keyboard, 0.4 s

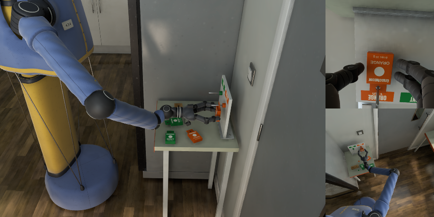R 287 947 1286, 100 1 -2, 2 0 100, 65, tips 0 -45 177, 15 43 178, -15 43 178. Base. Camera 1073, 0 58 81, 100 0 0

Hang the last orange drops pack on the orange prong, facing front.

> a49 k1 j4 z4 thumb 0 -3 0 index 0 2 0 middle 0 2 0 B 0 0 -0.1
